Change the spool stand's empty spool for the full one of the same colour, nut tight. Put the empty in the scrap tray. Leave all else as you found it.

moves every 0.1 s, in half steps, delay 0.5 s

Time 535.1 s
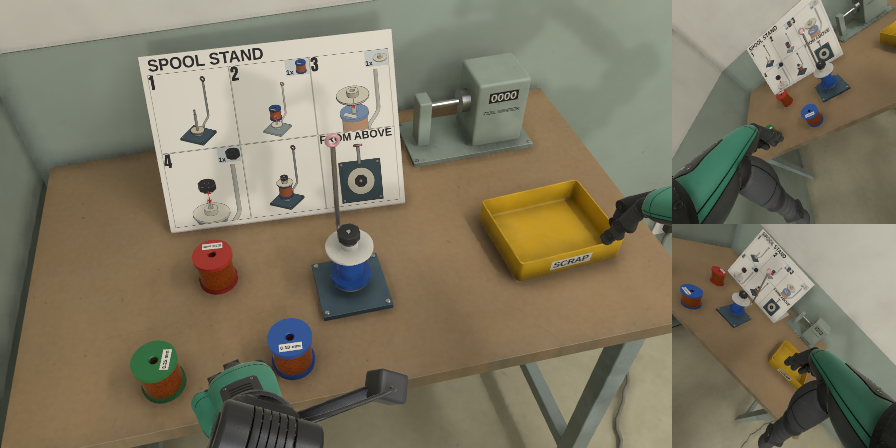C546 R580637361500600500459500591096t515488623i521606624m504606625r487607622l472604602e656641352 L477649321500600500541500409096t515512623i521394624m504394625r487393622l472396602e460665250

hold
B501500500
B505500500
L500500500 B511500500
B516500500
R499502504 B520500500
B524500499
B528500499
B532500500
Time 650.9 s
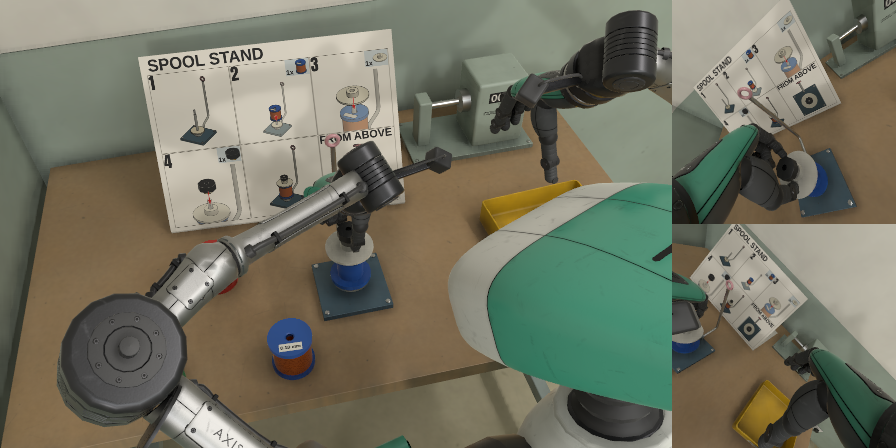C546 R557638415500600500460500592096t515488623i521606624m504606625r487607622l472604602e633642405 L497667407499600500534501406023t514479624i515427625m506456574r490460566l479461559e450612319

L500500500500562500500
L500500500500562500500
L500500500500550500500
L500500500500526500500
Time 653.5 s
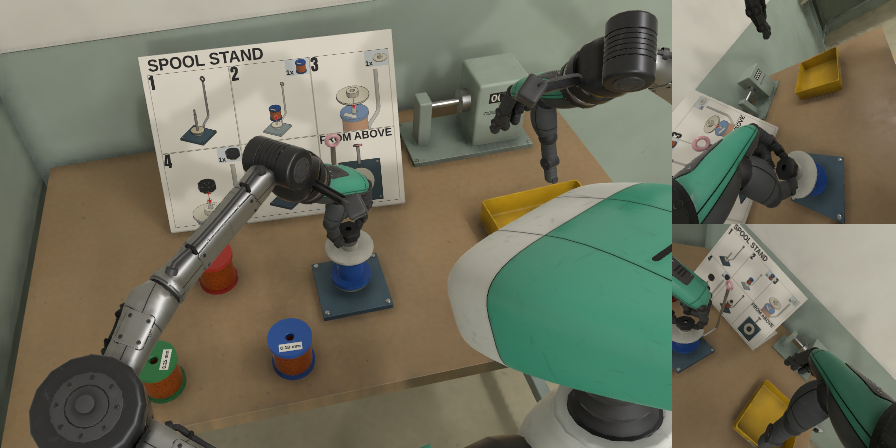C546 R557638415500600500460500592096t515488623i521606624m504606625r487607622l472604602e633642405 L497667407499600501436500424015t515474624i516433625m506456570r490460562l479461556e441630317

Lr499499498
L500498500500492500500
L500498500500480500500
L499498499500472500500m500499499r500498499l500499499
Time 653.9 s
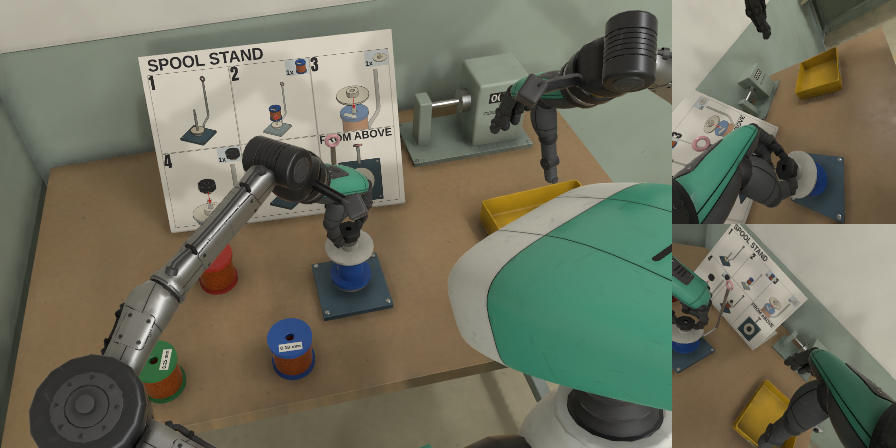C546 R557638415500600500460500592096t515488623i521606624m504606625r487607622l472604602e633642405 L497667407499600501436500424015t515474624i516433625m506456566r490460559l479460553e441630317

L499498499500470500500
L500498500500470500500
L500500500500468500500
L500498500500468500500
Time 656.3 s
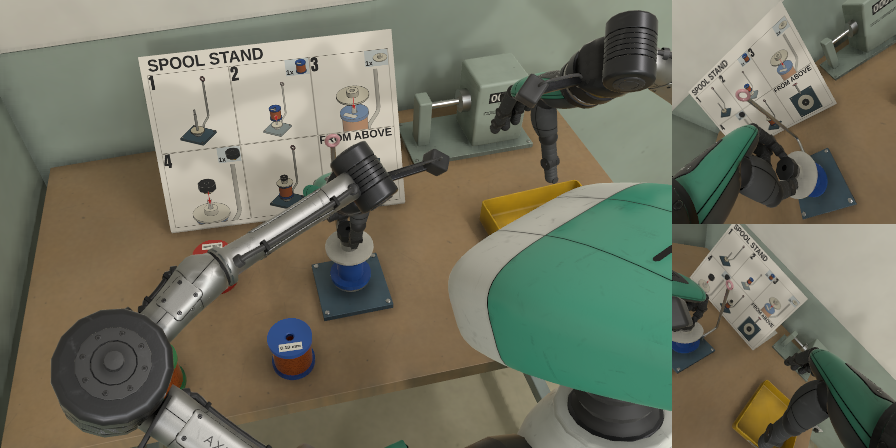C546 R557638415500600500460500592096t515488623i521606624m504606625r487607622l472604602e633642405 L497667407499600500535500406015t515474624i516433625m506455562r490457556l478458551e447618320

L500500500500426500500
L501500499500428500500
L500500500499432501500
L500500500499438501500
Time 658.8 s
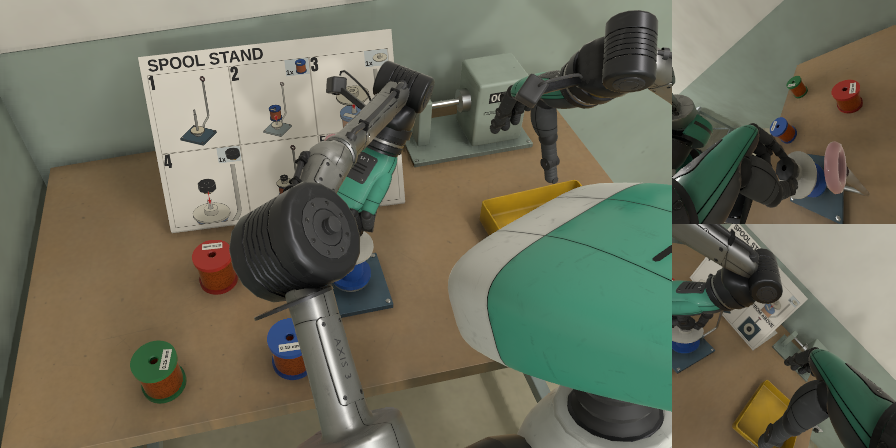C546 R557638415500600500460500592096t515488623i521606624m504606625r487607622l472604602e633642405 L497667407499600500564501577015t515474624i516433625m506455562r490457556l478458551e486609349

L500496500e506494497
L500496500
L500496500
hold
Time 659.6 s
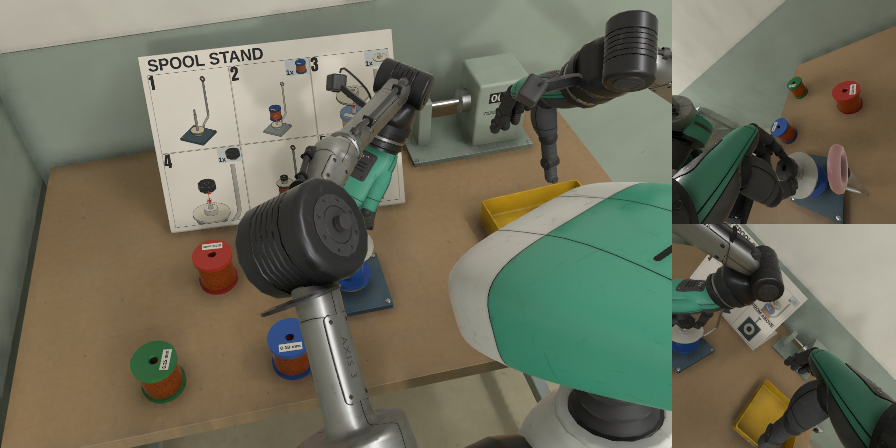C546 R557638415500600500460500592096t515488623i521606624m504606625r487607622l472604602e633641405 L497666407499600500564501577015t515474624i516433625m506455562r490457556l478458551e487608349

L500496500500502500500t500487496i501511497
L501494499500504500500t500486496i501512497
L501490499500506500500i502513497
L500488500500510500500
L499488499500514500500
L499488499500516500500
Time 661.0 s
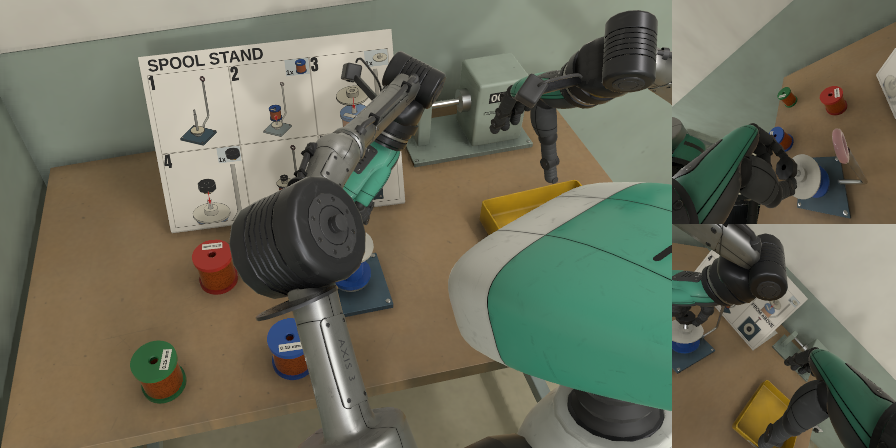C546 R557638415500600500460500592096t515488623i521606624m504606625r487607622l472604602e633641405 L497662407499600500578501562014t514473624i516433625m506455562r490457556l478458551e487604346

L476488488500534500500e454498470
L471490486500536500500e448502467
L469494487500536500500
L469492487500534500500
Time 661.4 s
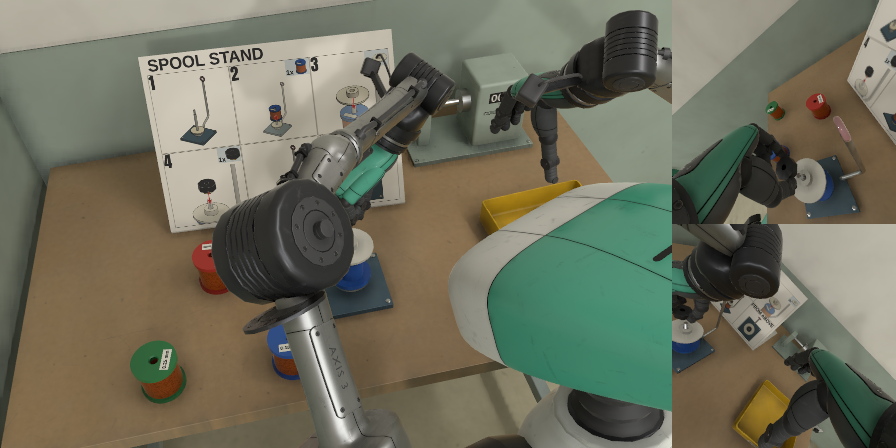C546 R557638415500600500460500592096t515488623i521606624m504606625r487607622l472604602e633641405 L495658406499600500592501540014t514473624i516433625m506455562r490457556l478458551e483600341

L469490484500534500500
L466492481500534500500e447510454
L460494481500536500500e440524456
L457496481500536500500e440528453
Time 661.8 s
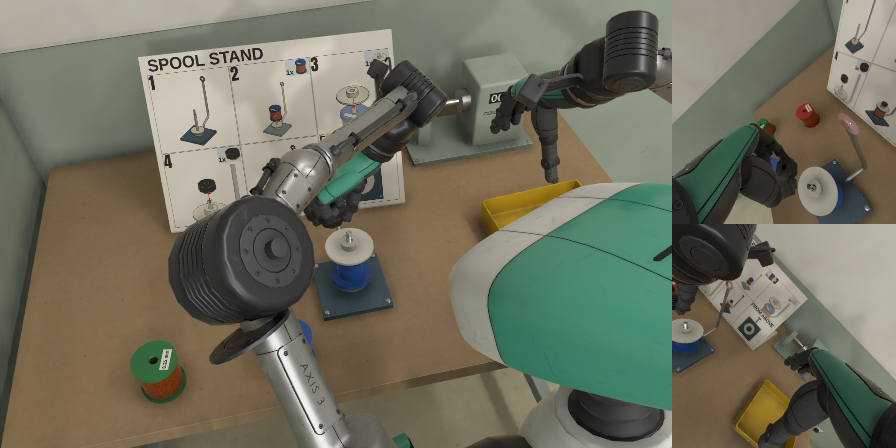C546 R557638415500600499460500592096t515488623i521606624m504606625r487607622l472604602e633642405 L490656404499600500599501515014t515473624i516433625m506455562r490457556l478458551e475599334

L454498478500534500500e440534450
L454498478500534500500e441540449
L456498477500534500500e442548450
L456496477501534501500e448552447
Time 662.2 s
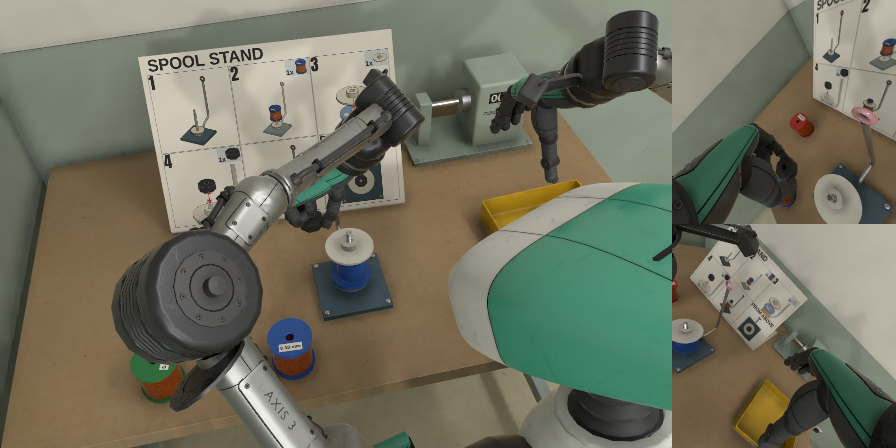C546 R557638415500600500460500592096t515488623i521606624m504606625r487607622l472604602e633642405 L483654401500600500599501488014t515473624i516433625m506455562r490457556l478458551e464600325

L453496477500536500500e456548444
L451498478500536500500e459554444
L454496478500534500500e465554447
L456500477500534500500t503487497
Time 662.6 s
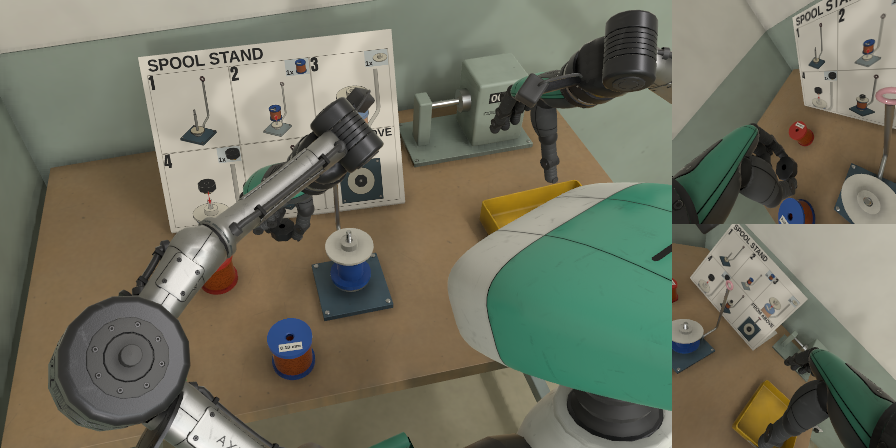C546 R557638415500600500460500592096t515488623i521606624m504606625r487607622l472604602e633642405 L474654396500600500593500463014t515473624i516433625m506455562r490457556l478458551e451607314

L451500478500536500500
L451502478500536500500e481554448
L453500477500534500500e486548454
L454498478500534500500
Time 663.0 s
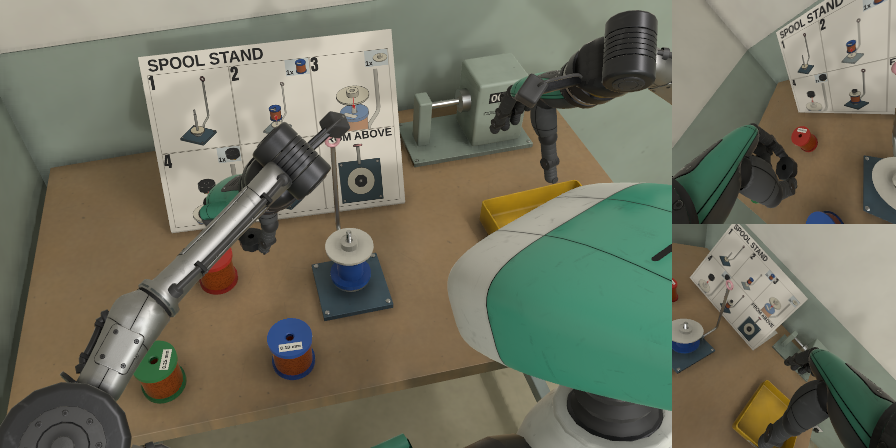C546 R557638415500600500460500592096t515488623i521606624m504606625r487607622l472604602e633641405 L464653392500600501580501439014t515473624i516433625m506455562r490457556l478458551e441618302

L457494481500536500500
L459494482500536500500
L460496484501536501500
L463498487500534500500
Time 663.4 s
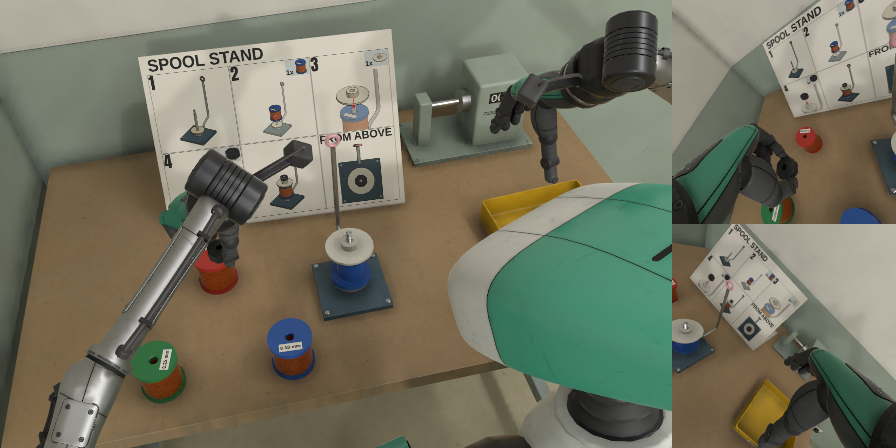C546 R557638415500600500460500592096t515488623i521606624m504606625r487607622l472604602e633642405 L454653387500600501561501421014t516473624i516433625m506455562r490457556l478458551e436629291

L466500487500534500500
L466500487501536499500t500487496
L470500485500536500500
L473502485500534500500
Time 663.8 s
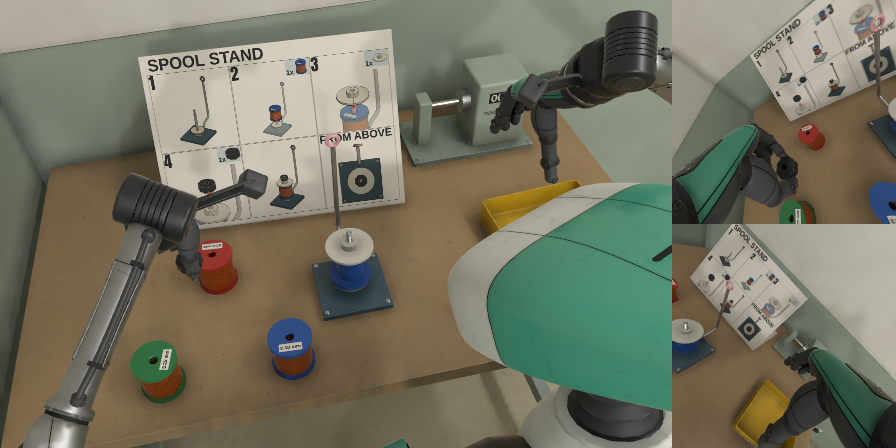C546 R557638415500600500460500592096t515488623i521606624m504606625r487607622l472604602e633642405 L444653382500600501538500408014t516473624i516433625m506455562r490457556l478458551e435636282

L474500486500530500500
L476498488500524500500
L481500490500520500500
L486500492500516500500
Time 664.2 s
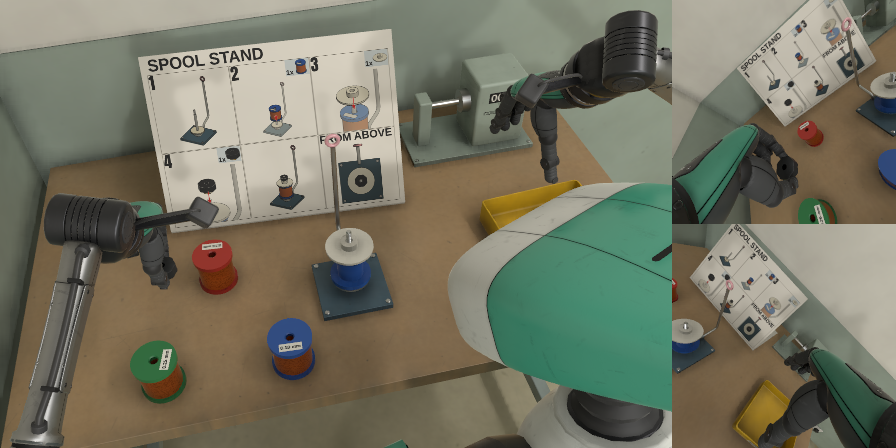C546 R557638415500600500460500592096t515488623i521606624m504606625r487607622l472604602e633642405 L436653379501600501512501401014t516473624i516433625m506455562r490457556l478458551e435640278

L491500495500510500500
L494500497500506500500
hold
hold
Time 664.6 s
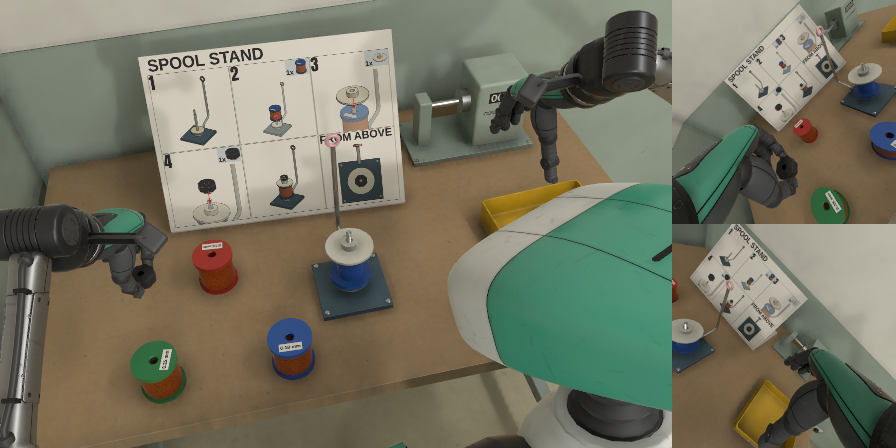C546 R557638415500600500460500592096t515488623i521606624m504606625r487607622l472604602e633642405 L430653377501600501490501401014t516473624i516433625m506455562r490457556l478458551e435641278

hold
hold
Ri501500500r500492501l500499501
Ri502500500m501500500r500462496l502480507
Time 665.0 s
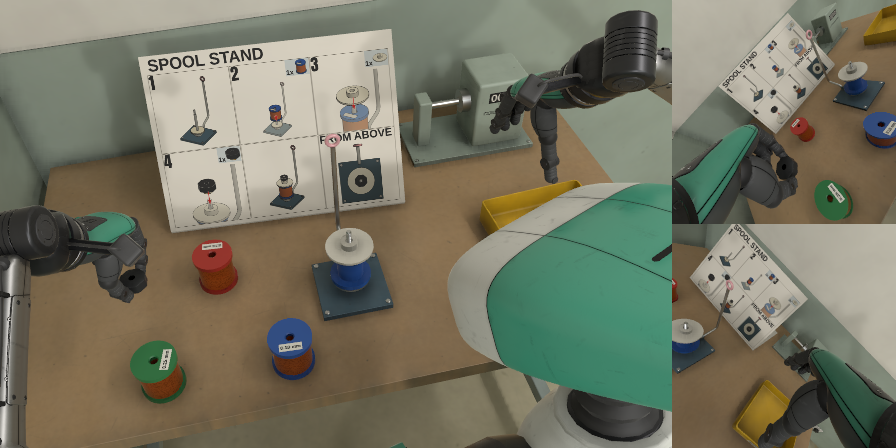C546 R557638415500600500460500592096t515488623i521606624m504606625r487607622l472604602e633642405 L428653375501600501481501402014t516473624i516433625m506455562r490457556l478458551e435641278

Rm502500500r502437471l505448498
Rm502500500r502448450l507438471
Ri501500500r502475452l505460452
Rr501496474l502487464
Rl500500483
Rl500501496
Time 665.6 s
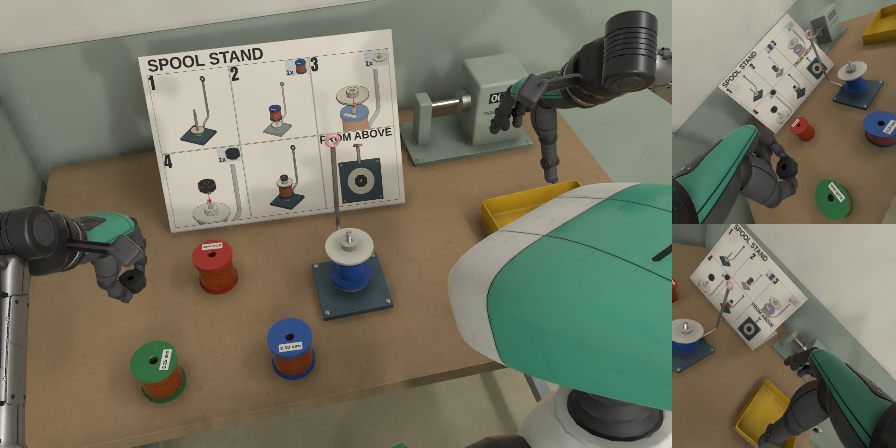C546 R557638415500600500460500592096t515488623i522605624m504606625r487592623l472599605e633642405 L428653375501600501481501402014t516473624i516433625m506455562r490457556l478458551e435641278

R494500500500498500500t500505501i500491501m500494500r500500498l500501497e501494499
R483504498500494500500t500511501i500486501m500489500e499490499
R473506496500492500500t500511501i500487500m500488500r500500499e497488500
R466506495500490500500t500513500i500489500m500488500e492482500
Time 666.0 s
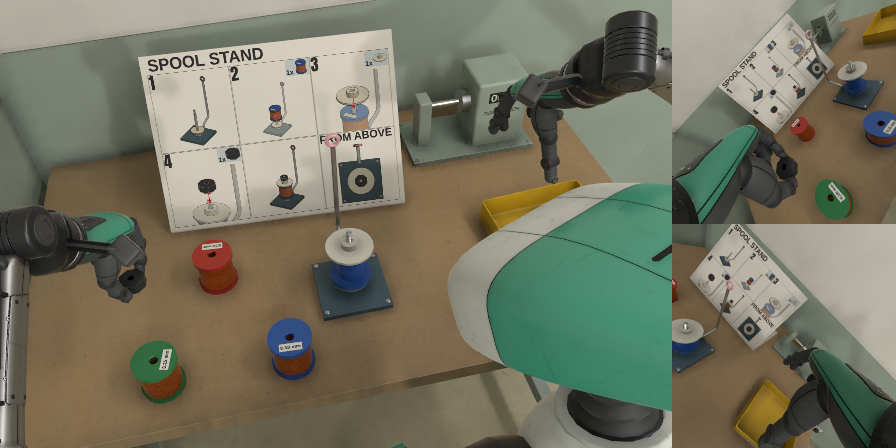C546 R557638415500600500460500592096t515488623i524605624m506606625r490540569l479538565e633642405 L428653375501600501481501402014t516473624i516433625m506455562r490457556l478458551e435641278

R459506494500488500500t500512500i500488500m500488500e487482502
R452506493501486501500t500512500i500487500m500488500e484480502
R447510491500484500500t500512500i500495500m500488500e482478502
R445512491500482500500t500504500i500496500m500495500e475482503
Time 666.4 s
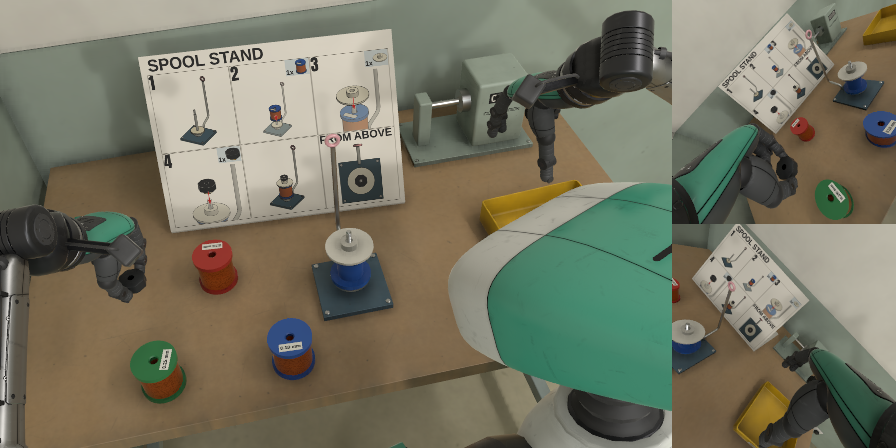C546 R555638415500600500458500591090t515493624i524596626m506600625r490540566l478539560e632640405 L428653375501600501481501402014t516473624i516433625m506455562r490457556l478458551e435641278

R440510493500482503500t500503500m500495500 Lt500488497i501514496
R439510491500482503500t500498500i500499500m500499500
R439514491500480500500t501512498i500494499m500493498r500500499l501500499
R438514493500480500500t500502500i500499500m500499500r500501500l501500500
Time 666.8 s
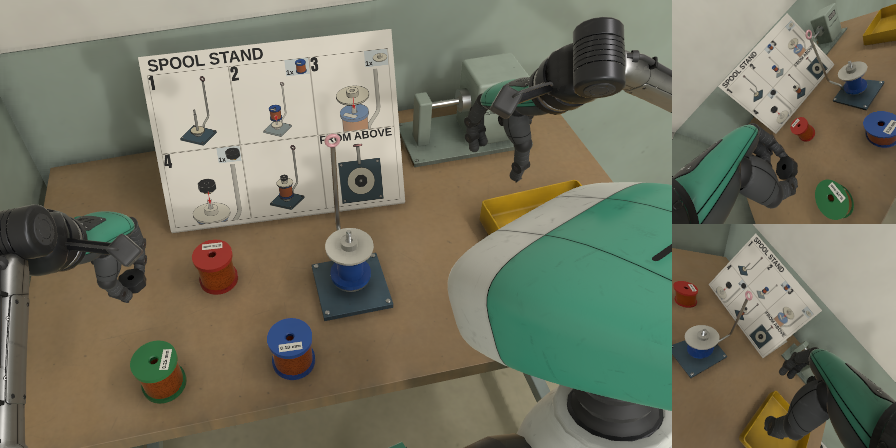C546 R546640414500600500450500587059t515509624i524580625m506585625r490540566l478539560e630636405 L428653375501600501481501402014t516473624i516433625m506455562r490457556l478458551e435641278

R438512496501480501500t500509499i500496499m500496499l501500500
R439512494501480501500t499497501i500502501m500502501r500500501
R440514490500480503500i500502500
R440516490499480501500
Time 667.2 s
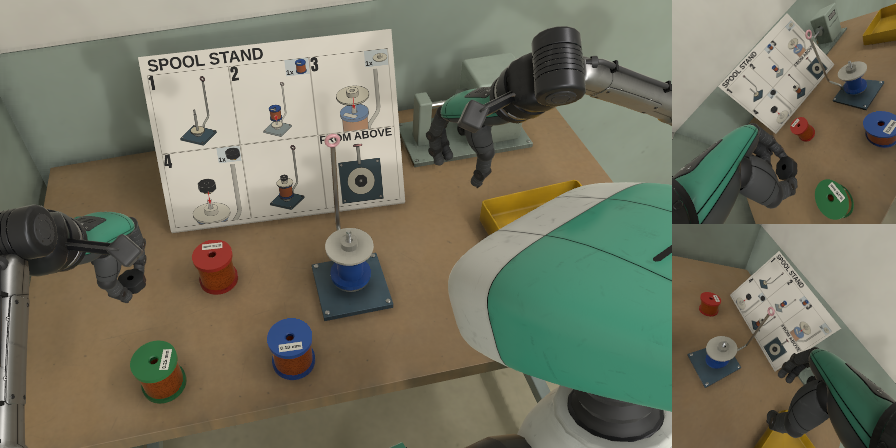C546 R534642412500600499439501579048t515514624i524577625m506577625r490540566l478539560e622634407 L428653375501600501481501402014t515473624i515433625m506455562r490457556l478458551e435641278

R443520493500482500500i500501500
R449526493501482501500
R456530494501482501500
R462534497499484501500
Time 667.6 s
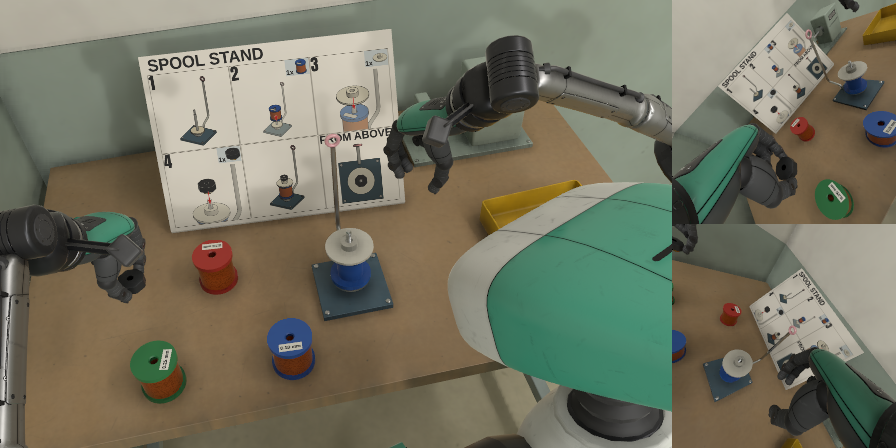C546 R520645411501600500428501569038t515521624i524574625m506574625r490541566l479539560e612635408 L428653375501600501481501402014t515473624i515433625m506455562r490457556l478458551e435641278

R466532495499486501500
R470532496501486501500
R476528496501488501500
R480524498500490500500
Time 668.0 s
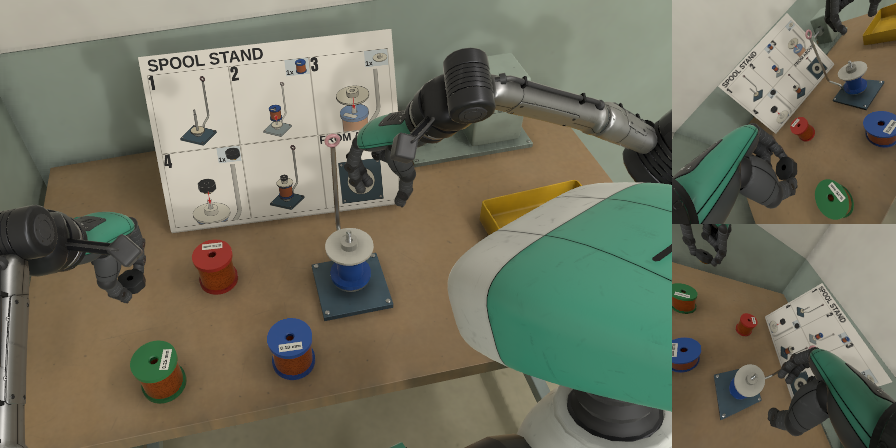C546 R508650409501600500418501558044t515518625i524576625m506576625r490540566l479539560e603638409 L428653375501600501481501402014t515473624i515433625m506455562r490457556l478458551e435641278

R486514497
R493506499
hold
hold
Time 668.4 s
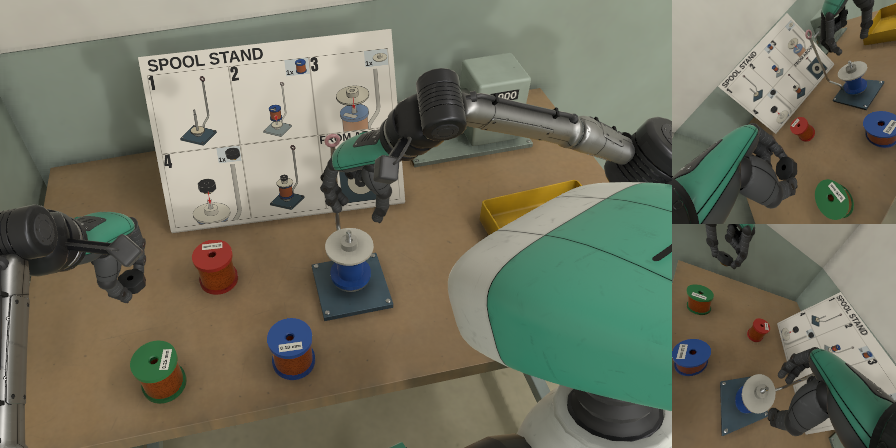C546 R500657408500600500412501548044t515517625i524576625m506576625r490540566l479539560e599642409 L428653375501600501481501402014t515473624i515433625m506455562r490457556l478458551e435641278

hold
hold
R501506499t500503500i500497500m500497500
R503514497t501507499m500497499r500500499
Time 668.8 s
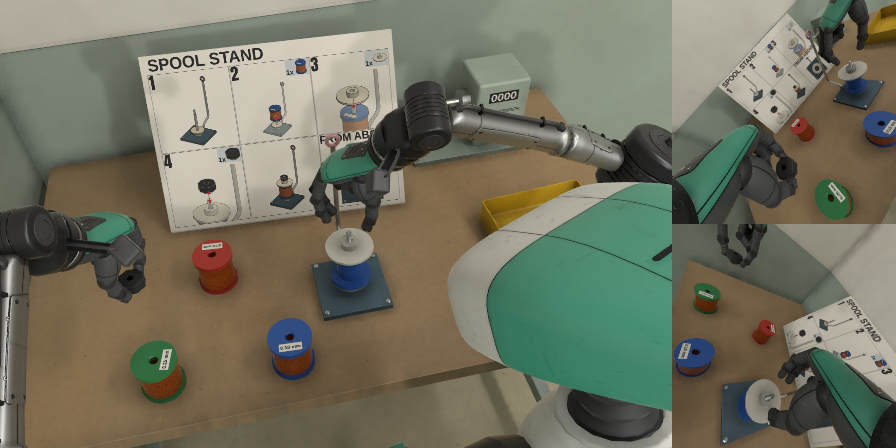C546 R496660408501600500410501544044t515517625i524576625m506576625r490540566l479539560e597644409 L428653375501600501481501402014t515473624i515433625m506455562r490457556l478458551e435641278

R504522498t502521495i499490498m500491497r500500497l500500498
R503524500t500505499i500497499m500497499r500500499l500500499
R501526499t499495501i500501500m500501501r500500501l500500501
R503526497500498500500l500500501
R501524499
R500518500 Lt499488497
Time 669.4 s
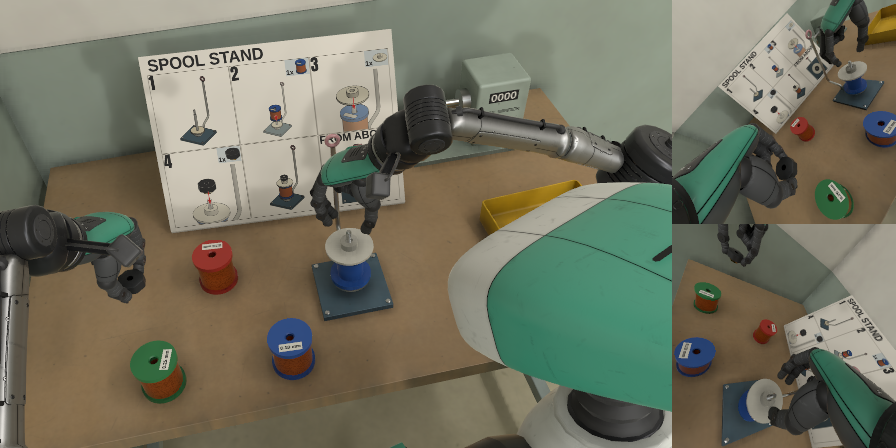C546 R497662407501600499410501544039t515520624i524574625m506574625r490540566l479539560e597645409 L428653375501600501481501402014t515473624i515433625m506455562r490457556l478458551e435641278

R500510500
hold
hold
hold
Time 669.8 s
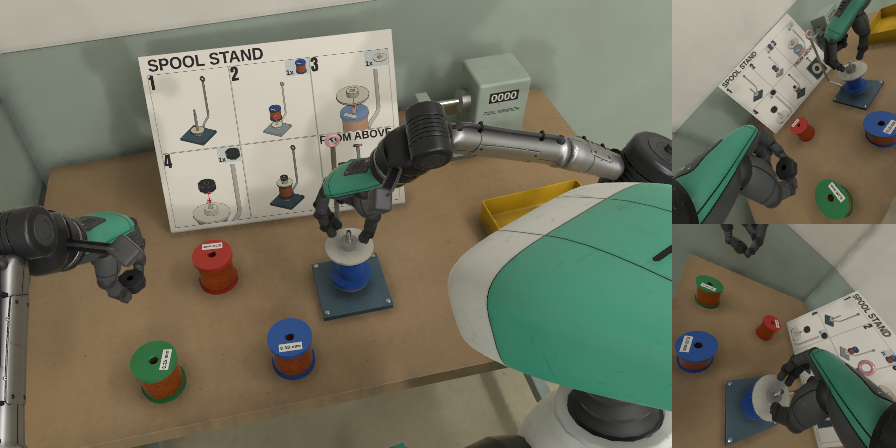C546 R497668407501600499410501544034t515523624i523572625m506572625r490540566l479539559e598648409 L428653375501600501481501402014t515473624i515433625m506455562r490457556l478458551e435641278

hold
hold
R501500501
hold
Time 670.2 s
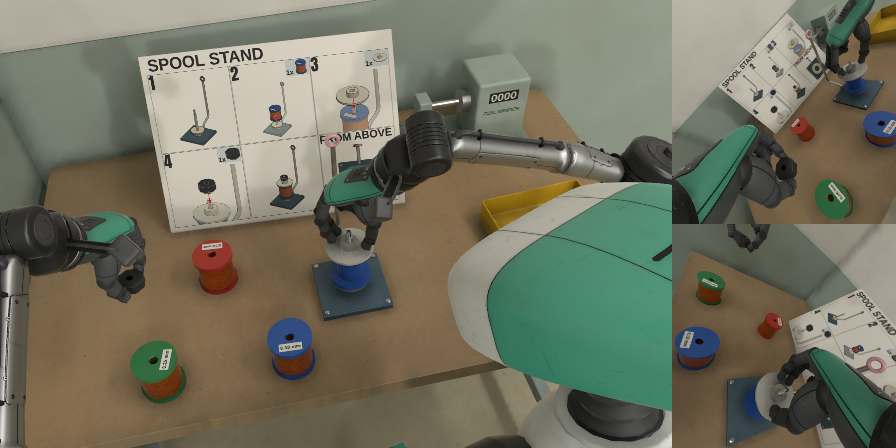C546 R497670407500600500410501543036t515521624i523572625m506572625r490540566l479539559e599649409 L428653375501600501481501402014t513473624i515433625m506455562r490457556l478458551e435641278

R500502500
hold
R501502499 Lt502488497
R501504499
hold
R500502500
R500502500
R499504499
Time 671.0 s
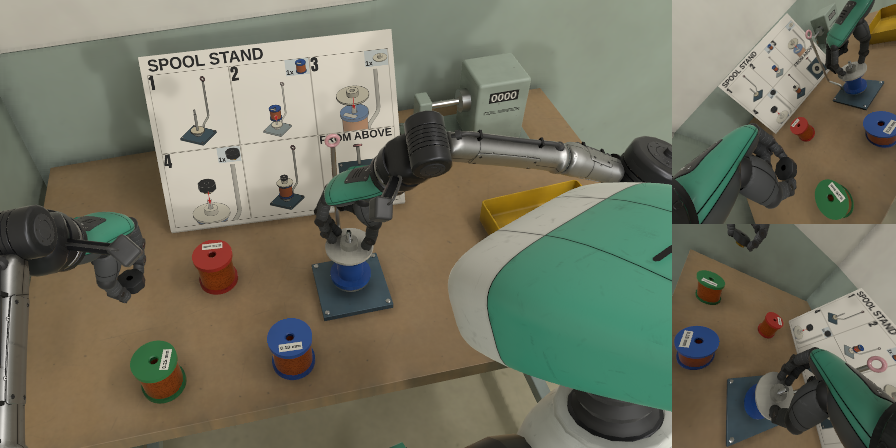C546 R497671407500600500410501543036t515521624i523572625m506572625r490540566l479539559e599649409 L428653375501600501481501402014t513473624i515433625m506455562r490457556l478458551e435641278

R500504497
R500500500t501499500
R500500500
hold
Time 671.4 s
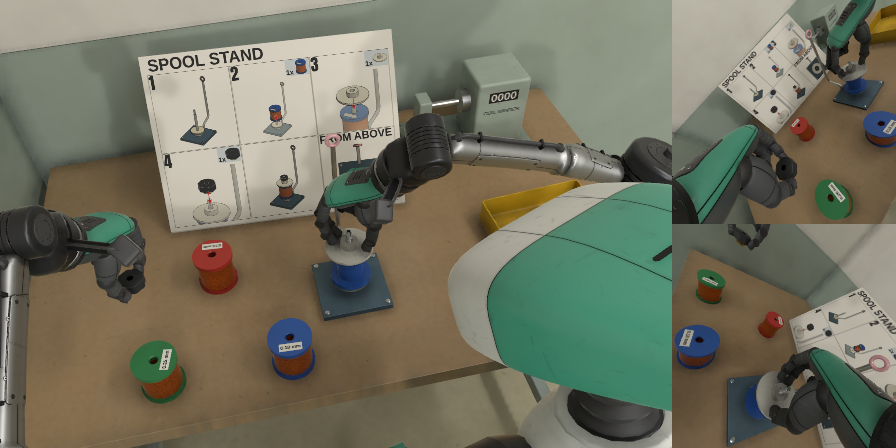C546 R497671407500600500410501543036t515521624i523572625m506572625r490540566l479539559e599650409 L428653375501600501481501402014t514473624i515433625m506455562r490457556l478458551e435641278

hold
R501500499
hold
hold
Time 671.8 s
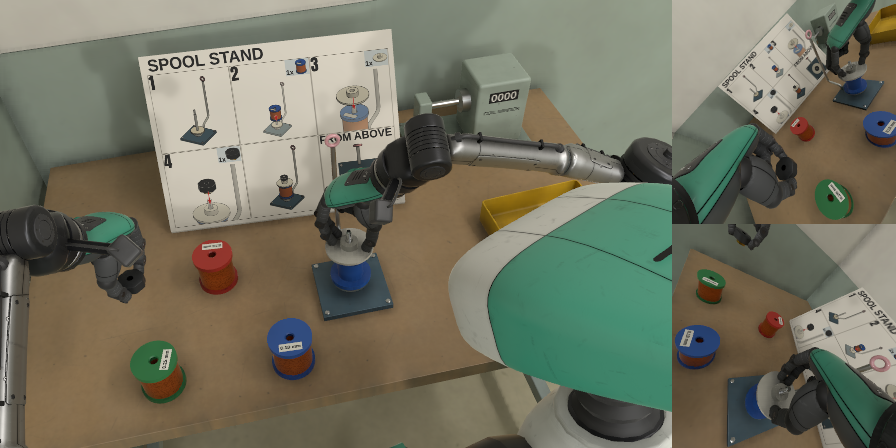C546 R497671407501600499410501543037t515521624i523573625m506572625r490540566l479539559e599650409 L428653375501600501481501402014t514473624i515433625m506455562r490457556l478458551e435641278

Ri501500501
Rt500503500i500498500m500497500
Rt500505500i500496500m500496500
R500500497i500495500m500496500
Rt500504500i500495500m500496500
Rt500504500i500495500m500496500
Ri500495500m500495500
Rt500504500i500501500m500501500
Rt500504500i500502500
